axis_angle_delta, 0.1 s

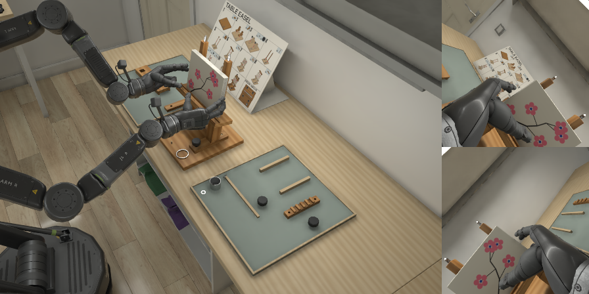R 740 -64 1093, 56 83 -3, 83 -56 1, 96, tips 15 -10 124, 24 104 125, 6 104 126, -10 40 66, -21 39 59. L 697 83 1090, 91 -41 1, -41 -91 4, 96, tips 15 11 124, 24 -103 125, 6 -104 126, -10 -40 66, -22 -39 60. Base. Camera 491 -1062 1887, 21 68 -70, 96 -29 0

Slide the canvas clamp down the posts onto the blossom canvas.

right position: 0.0 0.0 0.0; gripper: 9.6; thumb: 0.0 0.0 0.0; index: 0.0 0.0 0.0; middle: 0.0 0.0 0.0; ring: 0.0 0.0 0.0; little: 0.0 0.0 -0.1
left position: -0.3 0.5 0.0; thumb: 0.0 0.1 0.0; index: 0.0 0.0 0.0; middle: 0.0 0.0 0.0; ring: 0.0 0.0 0.1; little: 0.1 0.0 0.0
base: 0.0 0.0 0.0
